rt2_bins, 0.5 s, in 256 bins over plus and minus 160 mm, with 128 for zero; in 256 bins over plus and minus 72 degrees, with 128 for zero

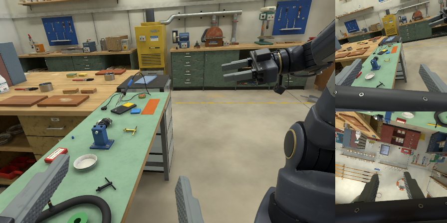R 285 -329 345, 96 20 -18, -25 92 -30, 47. L 321 142 350, 45 -89 -7, -86 -41 -32, 110. Camera 220 251 488, 38 -83 -42, -92 -39 -5

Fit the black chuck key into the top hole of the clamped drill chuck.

0 211 144 82 126 142 152 185 128 128 128 128 128 128 0
